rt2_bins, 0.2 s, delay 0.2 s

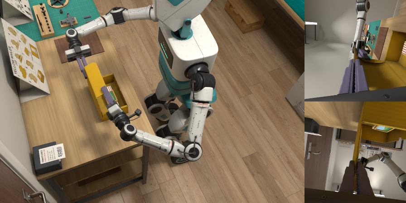R 533 -69 172, -11 98 -17, -99 -12 -1, 7. L 471 83 233, 18 -98 -2, -30 -4 -95, 2. Base. Camera 552 903 1424, -20 -49 -85, -95 30 5

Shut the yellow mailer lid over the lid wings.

0 128 128 128 128 128 128 255 131 128 116 136 64 128 255 128 128 128
